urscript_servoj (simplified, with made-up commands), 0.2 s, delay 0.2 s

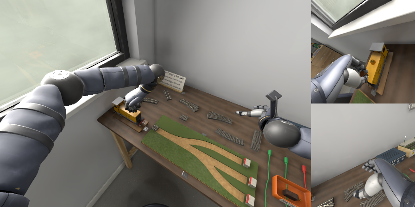R joints 17 85 -36 134 12 -74 155, 497 -399 189, 74 20 -64, 26 -97 0, 76, tips 15 1 125, 21 92 125, 4 93 126, -12 93 121, -27 94 107. L joints 90 7 -104 66 85 -113 163, 562 103 130, 0 0 -100, 27 -96 0, 6, tips 15 -35 124, 24 -55 126, 6 -58 125, -10 -43 56, -22 -42 51. Torso joints 747. Base. Camera 131 0 610, 70 0 -72, 0 -100 0
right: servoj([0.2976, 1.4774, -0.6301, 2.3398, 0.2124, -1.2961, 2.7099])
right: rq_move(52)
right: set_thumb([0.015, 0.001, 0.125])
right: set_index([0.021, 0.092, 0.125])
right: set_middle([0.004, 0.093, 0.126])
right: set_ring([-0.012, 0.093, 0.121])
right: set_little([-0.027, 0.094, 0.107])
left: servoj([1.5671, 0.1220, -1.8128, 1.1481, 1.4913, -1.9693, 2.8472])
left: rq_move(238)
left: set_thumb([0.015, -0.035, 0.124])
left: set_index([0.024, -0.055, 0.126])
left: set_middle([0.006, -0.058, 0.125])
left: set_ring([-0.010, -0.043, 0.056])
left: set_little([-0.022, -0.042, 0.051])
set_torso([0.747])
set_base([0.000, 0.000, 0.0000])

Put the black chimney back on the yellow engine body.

right: servoj([0.2990, 1.4799, -0.6284, 2.3412, 0.2166, -1.2962, 2.7092])
right: set_thumb([0.015, 0.001, 0.124])
right: set_index([0.021, 0.093, 0.126])
right: set_ring([-0.012, 0.092, 0.122])
left: servoj([1.5862, 0.1155, -1.8523, 1.1514, 1.5251, -1.9443, 2.8513])
left: rq_move(255)
left: set_thumb([0.016, -0.051, 0.118])
left: set_index([0.022, -0.047, 0.123])
left: set_middle([0.006, -0.050, 0.122])
left: set_little([-0.021, -0.041, 0.051])
set_torso([0.746])
set_base([0.000, 0.000, 0.0001])
